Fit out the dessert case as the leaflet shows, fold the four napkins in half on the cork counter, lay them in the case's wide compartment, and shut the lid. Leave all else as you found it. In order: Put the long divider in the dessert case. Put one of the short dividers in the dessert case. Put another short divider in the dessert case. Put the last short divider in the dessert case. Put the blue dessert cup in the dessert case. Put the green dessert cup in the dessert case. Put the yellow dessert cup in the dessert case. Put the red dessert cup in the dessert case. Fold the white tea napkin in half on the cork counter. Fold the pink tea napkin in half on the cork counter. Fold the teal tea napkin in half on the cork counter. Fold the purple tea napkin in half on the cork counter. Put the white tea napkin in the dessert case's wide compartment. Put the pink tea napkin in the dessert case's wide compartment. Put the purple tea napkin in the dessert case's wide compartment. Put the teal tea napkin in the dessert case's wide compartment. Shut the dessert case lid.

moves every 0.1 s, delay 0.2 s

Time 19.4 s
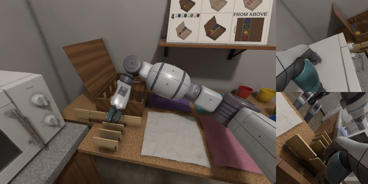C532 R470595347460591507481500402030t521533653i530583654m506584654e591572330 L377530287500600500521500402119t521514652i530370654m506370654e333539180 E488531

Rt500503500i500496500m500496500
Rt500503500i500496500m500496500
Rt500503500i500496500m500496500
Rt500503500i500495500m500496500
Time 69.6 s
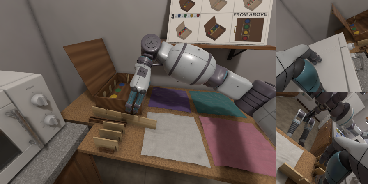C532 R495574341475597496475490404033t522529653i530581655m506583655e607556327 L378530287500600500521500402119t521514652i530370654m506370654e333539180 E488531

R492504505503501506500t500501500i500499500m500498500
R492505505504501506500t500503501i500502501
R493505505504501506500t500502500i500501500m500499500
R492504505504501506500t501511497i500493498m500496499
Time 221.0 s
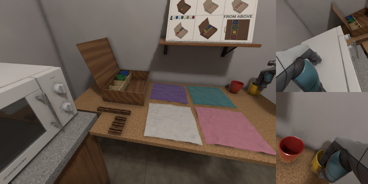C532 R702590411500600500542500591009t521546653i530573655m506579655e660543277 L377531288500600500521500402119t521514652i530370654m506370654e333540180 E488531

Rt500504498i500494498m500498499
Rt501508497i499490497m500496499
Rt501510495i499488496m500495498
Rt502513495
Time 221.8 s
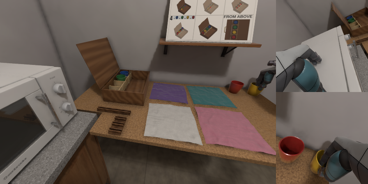C532 R702590411500600500542500591004t521549652i529571654m506576654e660543277 L377531288500600500521500402119t521514652i530370654m506370654e333540180 E488531

R500499501
R500496500
R500493500
R500490500
R500488500
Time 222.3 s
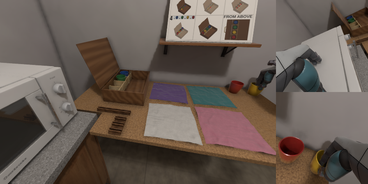C532 R702589411500600500542500591004t521550652i529571654m506576654e660543277 L377531288500600500521500402119t521514652i530370654m506370654e333540180 E488531

R499486499
R498485496t503515494i500488495m500495498
R497484491501499500500t503517494i500486495
R494481483502499499500t503519493i500485495m500494498
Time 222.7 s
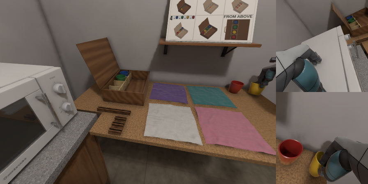C532 R702585411500600500542500591003t521551652i529571655m506577654e660542278 L377531288500600500521500402119t521514652i530370654m506370654e333540180 E488531

R493478475503499499500
R491476470504499499500
R490476469504498499500t503518493i500486494
R488478469504498499500
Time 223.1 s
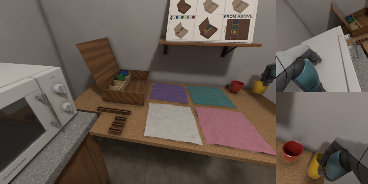C532 R700578405502600502541497591001t521552652i530570655m506577654e664541269 L377531288500600500521500402119t521514652i530370654m506370654e333540180 E488531

R486480471503498499500e511503464
R481484473503498499500e510503468
R476487477503497499500e508503472
R471491479502497500500e507502474
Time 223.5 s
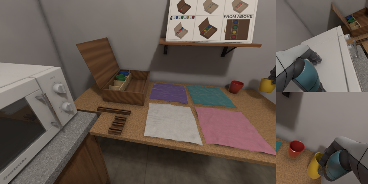C532 R695568393504600508539491592002t521552652i530570654m506577654e670541253 L377530287500600500521500402119t521514652i530370654m506370654e333539180 E488531

R467495481501497500500e505503477
R465497482501497500500e504503479
R464498483502497500500e503502481
R465497483502497500500e503503481
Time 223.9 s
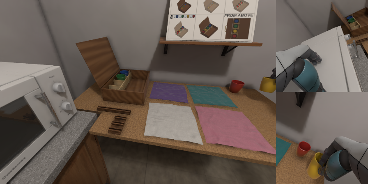C532 R684564384505599512535487593002t521552652i530570654m506577654e673541241 L377529287500600500521500402119t521514652i530370654m506370654e333538180 E488531

R465497483502497500500
R465497482
R465497482501497500500
R465497483501497500500
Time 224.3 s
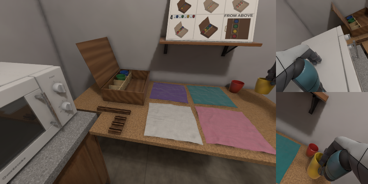C532 R670563377505599515531484594001t521552652i530570654m506577654e674542233 L377529287500600500521500402119t521514652i530370654m506370654e333539180 E488531

R465497483502497500500
R466497483502497500500e501504488
R465497484502497500500
R465497489501496500500
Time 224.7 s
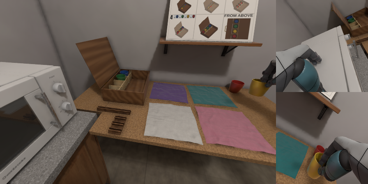C532 R656562370506598517528482594001t521552652i530570654m506577654e675542227 L378530287500600500521500402119t521514652i530370654m506370654e333539180 E488531

R464499495500496500500t503517493m500493497
R463499501500495501500
R462499505500495501500
R462499507500495500500
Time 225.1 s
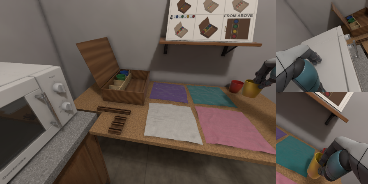C532 R641561365505598520523479595001t521552652i530570654m506577654e675543225 L378529287500600500521500402119t521514652i530370654m506370654e333539180 E488531

R462499508500495500500
R462499508500495501500
R462499507500495501500
R462499507500495500500
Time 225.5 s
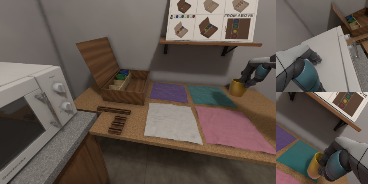C532 R626561367504598520517480596001t522552652i530570654m506576654e674542232 L378530287500600500521500402119t521514652i530370654m506370654e333539180 E488531

R462499507501495500500
R462499507501495500500
R462499507500495500500
R462498507500495500500
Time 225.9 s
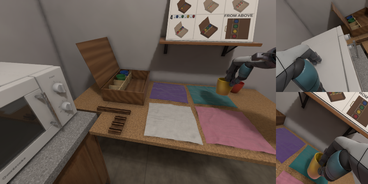C532 R610561370502598520510479597001t522552652i530570654m506576654e673541242 L378530287500600500521500402119t521514652i530370654m506370654e333539180 E488531

R461499508500495501500
R462499507501495501500
R462499507501495500500
R463498507501495500500e490495528 Le501501500
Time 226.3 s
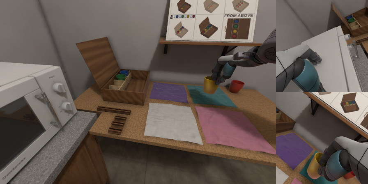C532 R594560373500598521503479598001t522552652i530570654m506576654e670540253 L378530287500600500521500402119t521514652i530370654m506370654e333539180 E488531

R462499507500495500500e489495530
R462499507500495500500e488495529 Le501501500
R461501507500495500500e487497529
R462498508501495501500e486496529
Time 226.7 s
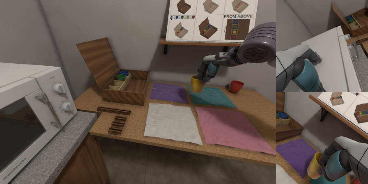C532 R578560376499598521497479598001t522552652i530570654m506576654e666540265 L377530288500600500521500402119t521514652i530370654m506370654e333539180 E488531

R462498507501495501500e485496529
R463499507500495500500e484497529
R463499507500495500500e483497529
R463499508501495500500e482497528
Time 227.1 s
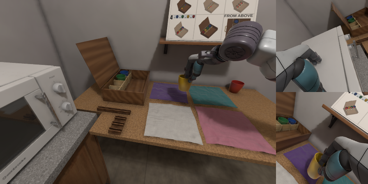C532 R565560378497598521491479597001t522552652i530570654m506576654e661538277 L377530287500600500521500402119t521514652i530370654m506370654e333539180 E488531

R462499509501495501500e481496528
R463498510501495501500
R464498512500495500500
R464498513500495500500
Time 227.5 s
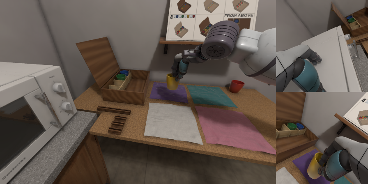C532 R547560382496598521483479596001t522552652i530570654m506576654e653536289 L378529287500600500521500402119t521514652i530370654m506370654e333538180 E488531

R463499514501495500500
R464499515501495501500
R465499514501494501500e477496523
R465499514500494500500
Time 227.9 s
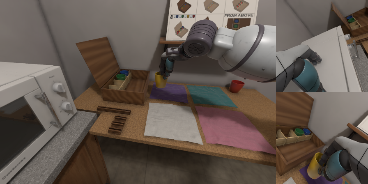C532 R532559387495598520476479595001t522552652i530570654m506576654e644535300 L378529287500600500521500402119t521514652i530370654m506370654e333538180 E488531

R465498514501495500500
R463499514501495501500
R464498515501495501500
R464498515500495500500e474496520
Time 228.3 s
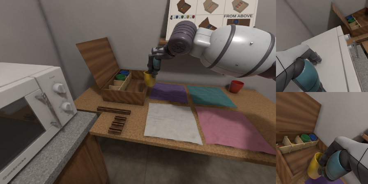C532 R519559392493598520470479593001t522552652i530570654m506576654e633535310 L377530287500600500521500402119t521514652i530370654m506370654e333539180 E488531

R465498514500495500500e471494520
R464498514501494500500e471496519
R464500514501494501500e472501518
R465500515501495501500e471499517
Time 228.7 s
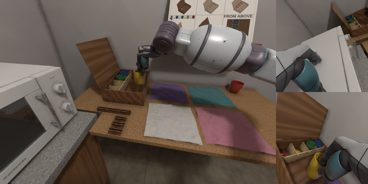C532 R502559399492598519462479590001t522552652i530570654m506576654e622534319 L377530288500600500521500402119t521514652i530370654m506370654e333539180 E488531

R466500516501495501500
R467500519501496500500
R468506520500496500500i499486494m500493496
R468506522501496501500
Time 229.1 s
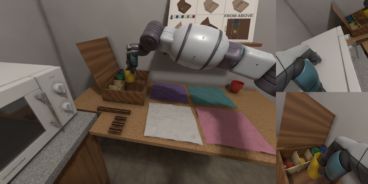C532 R490559404490598519456479587001t522551652i530570654m506576654e610533326 L377530287500600500521500402119t521514652i530370654m506370654e333538180 E488531

R470506522501497501500
R471506521501497500500e471502511
R473505519501497500500e471498510
R479503515e478500507
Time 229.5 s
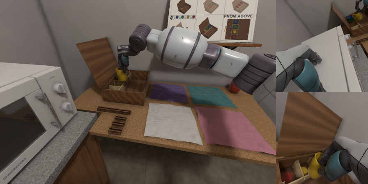C532 R475561414489598518451479584001t522552652i530570654m506576653e597535332 L377530287500600500521500402119t521514652i530370654m506370654e333539180 E488531

R486500510501498501500
R494502504
hold
R501499500
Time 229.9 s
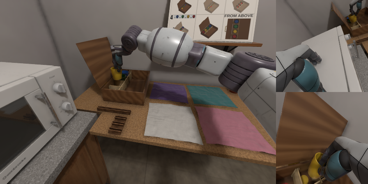C532 R466563420488598518448479583001t522552652i530570654m506576653e587534335 L378530287500600500521500402119t521514652i530370654m506370654e333539180 E488531

hold
hold
hold
R501501500
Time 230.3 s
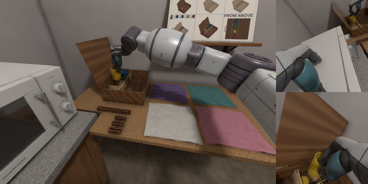C532 R465563420488598518448478582001t522552652i530570654m506576653e586535335 L377530287500600500521500402119t521514652i530370654m506370654e333539180 E488531

R501503499500500501500t502516493
R501505498500500502500
R501506498501500503500
R501505498501500503500
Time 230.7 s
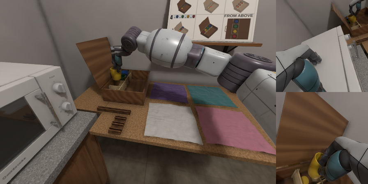C532 R465563420487598518448478582001t522551652i530570654m506576653e587535335 L378530287500600500521500402119t521514652i530370654m506370654e333539180 E488531

R500505498501500503500
R500505498
R500506499500500501500
R500506499500500501500
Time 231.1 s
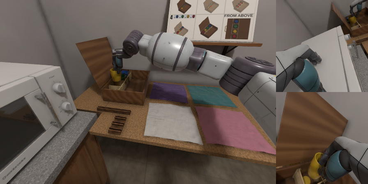C532 R465565420484597519449475582001t522551652i530570654m506575653e589538335 L377530287500600500521500402119t521514652i530370654m506370654e333539180 E488531

R500506500
R500505500
R500505500
R500506499
